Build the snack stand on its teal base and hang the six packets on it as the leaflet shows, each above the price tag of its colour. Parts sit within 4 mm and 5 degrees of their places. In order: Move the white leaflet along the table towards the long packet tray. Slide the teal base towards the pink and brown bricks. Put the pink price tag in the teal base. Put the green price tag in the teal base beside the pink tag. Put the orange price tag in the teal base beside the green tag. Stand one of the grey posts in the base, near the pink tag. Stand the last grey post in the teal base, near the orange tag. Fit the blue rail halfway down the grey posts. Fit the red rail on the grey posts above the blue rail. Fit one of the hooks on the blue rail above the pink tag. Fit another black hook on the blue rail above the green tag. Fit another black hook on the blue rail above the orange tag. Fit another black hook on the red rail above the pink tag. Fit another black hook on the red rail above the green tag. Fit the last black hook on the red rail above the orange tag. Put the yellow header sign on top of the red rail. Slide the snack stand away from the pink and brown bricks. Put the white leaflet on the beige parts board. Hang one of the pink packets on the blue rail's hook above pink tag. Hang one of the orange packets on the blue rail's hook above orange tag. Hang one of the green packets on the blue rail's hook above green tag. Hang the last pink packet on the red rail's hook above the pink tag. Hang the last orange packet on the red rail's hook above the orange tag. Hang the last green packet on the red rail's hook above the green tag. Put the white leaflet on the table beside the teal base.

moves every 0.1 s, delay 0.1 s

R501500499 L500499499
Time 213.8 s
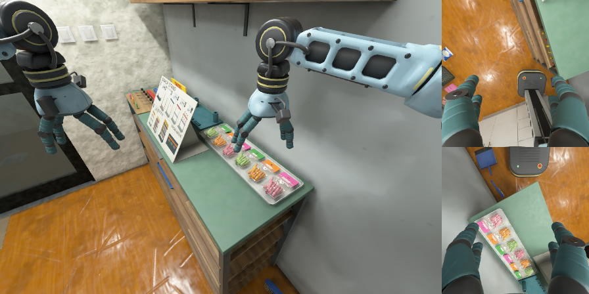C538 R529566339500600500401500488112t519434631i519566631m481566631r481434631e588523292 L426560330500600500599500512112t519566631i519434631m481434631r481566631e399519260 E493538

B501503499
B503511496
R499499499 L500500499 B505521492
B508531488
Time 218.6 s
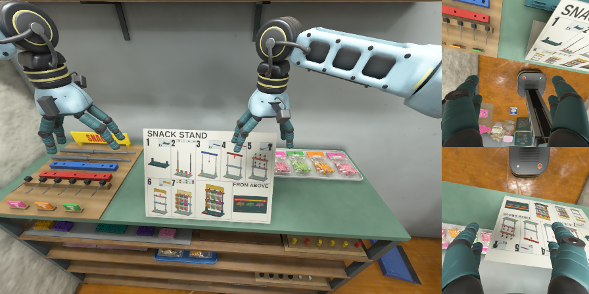C538 R529566339500600500401500488112t519434631i519566631m481566631r481434631e591523292 L426561330500600500599500512112t519566631i519434631m481434631r481566631e402519257 E493538

B526546467
B525543469
B523539471
B520535474
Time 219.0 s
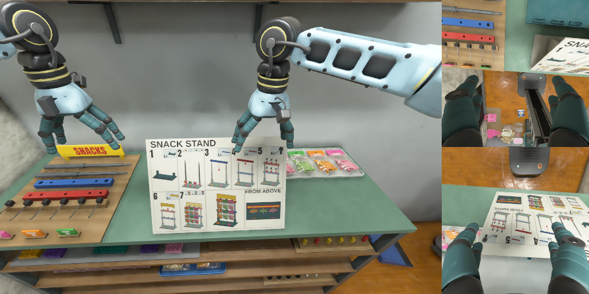C538 R529566339500600500401500488112t519434631i519566631m481566631r481434631e590523292 L426561330500600500599500512112t519566631i519434631m481434631r481566631e401519258 E493538

B517531478
B515527481
B512523484
B510518487
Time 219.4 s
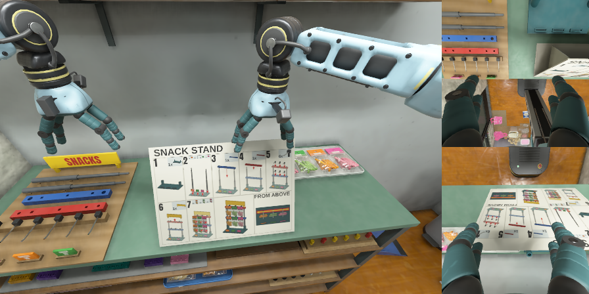C538 R529566339500600500401500488112t519434631i519566631m481566631r481434631e590523292 L426561330500600500599500512112t519566631i519434631m481434631r481566631e401519258 E493538

B507513490
B505508494
hold
hold
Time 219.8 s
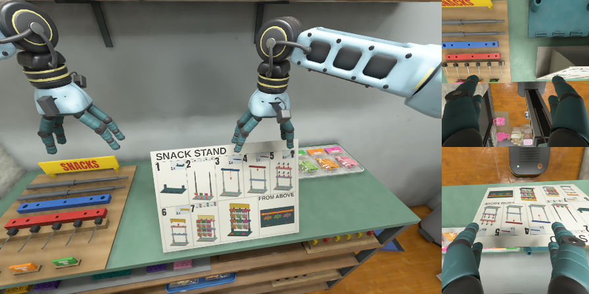C538 R529566339500600500401500488112t519434631i519566631m481566631r481434631e589523292 L426561330500600500599500512112t519566631i519434631m481434631r481566631e400519259 E493538

hold
hold
hold
hold
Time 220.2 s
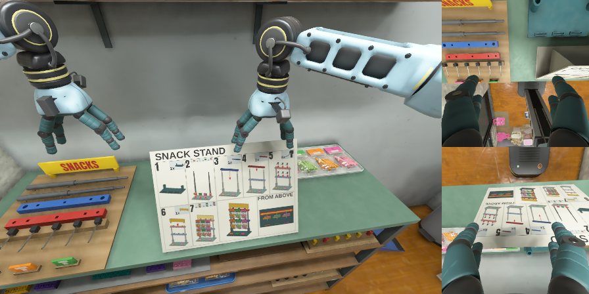C538 R529566339500600500401500488112t519434631i519566631m481566631r481434631e588523292 L426560330500600500599500512112t519566631i519434631m481434631r481566631e399519260 E493538

R498500500500494500500t500511500i500490500m500490500r500510500
R495499501500488500500t500512500i500488500m500488500r500512500
R491499503500479501500t500511500i500489500m500489500r500511500
R488500504499473501500t500510499i500490499m500490499r500510499
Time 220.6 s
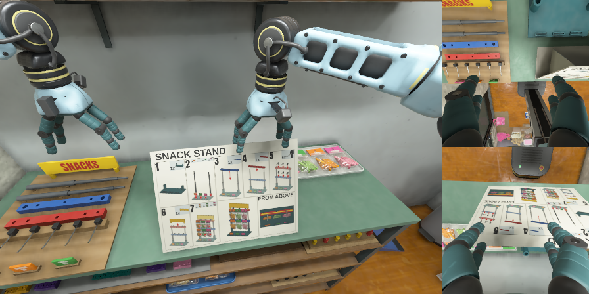C538 R528566340500600500402500478097t519444631i519557632m481557632r481443632e587523293 L426560330500600500599500512112t519566631i519434631m481434631r481566631e399519260 E493538

R486501505499469501500t500511500i500489500m500489500r500511500
R485500505500468501500t500511500i500489500m500489500r500511500
R485500506500467501500t500512500i500488500m500488500r500512500
R485500505500467501500t500512500i500489500m500489500r500511500
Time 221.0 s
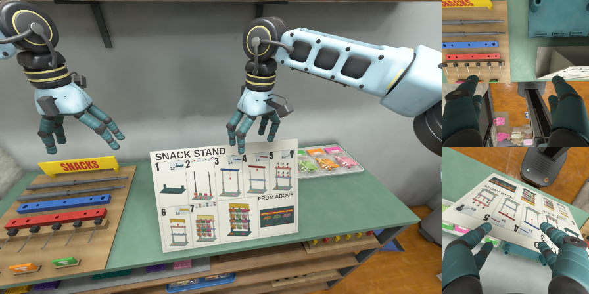C538 R523566342499600498418498443073t519456631i519545631m481545631r481455631e583525295 L426561330500600500599500512112t519566631i519434631m481434631r481566631e399519260 E493538

R485500505499467501500t500512500i500489500m500489500r500511500
R485500505500467501500t500512500i500489500m500489500r500511500
R485500506500467501500t500511500i500488500m500488500r500512500
R486500506500467501500t500505500i500488500m500488500r500512500
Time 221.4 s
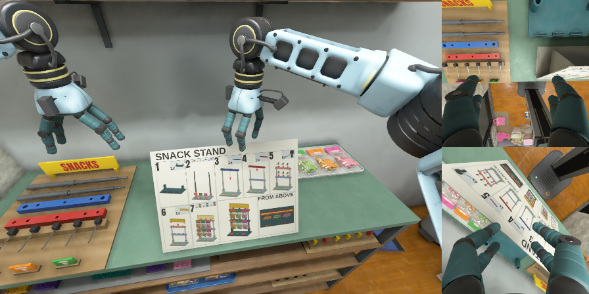C538 R517566344499600497448497414047t519471631i519533631m481533631r481467631e576526298 L426560330500600500599500512112t519566631i519434631m481434631r481566631e399519260 E493538

R485500505500467501500t500504500i500494500m500494500r500506500
R485500505500468501500i500498499m500498499r500502499
R486500505500468501500t500506499i500494498m500494498r500506498
R487502504500470501500t500501499i500498499m500498499r500502499
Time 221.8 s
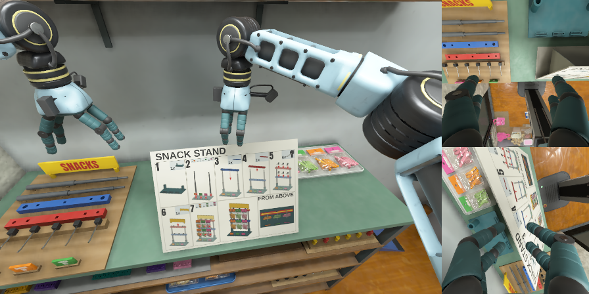C538 R511566347500600495487496401033t519476631i519525631m481525631r481475631e569528300 L426560330500600500599500512112t519566631i519434631m481434631r481566631e399519260 E493538

R491508499500477501500t500503499i500493499m500493499r500507499
R495513494500485500500t500498501i500500501m500500501r500500501
R499511493t500499501i500501501m500501501r500499501
hold
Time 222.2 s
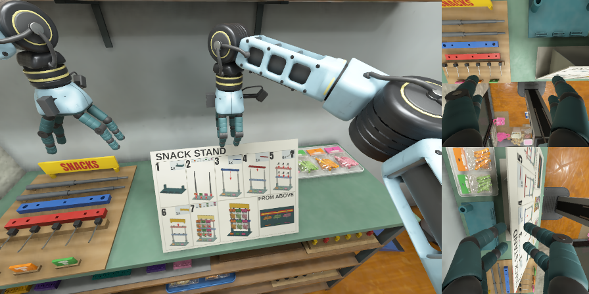C538 R508569346501600495515495401027t519478631i519521631m481521631r481479631e565530301 L426561330500600500599500512112t519566631i519434631m481434631r481566631e399519259 E493538

hold
hold
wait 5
R502499498
hold
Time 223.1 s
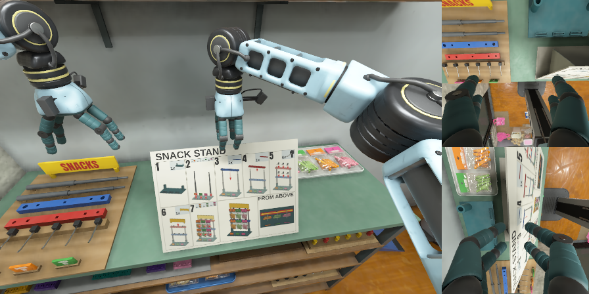C538 R508570346501600495515495401030t519477631i519523631m481523631r481477631e566530301 L426561330500600500599500512112t519566631i519434631m481434631r481566631e399519260 E493538

R502499498
hold
hold
Rt500481500i500491501m500491501r500486501
Rt500480500i500485495m500485495
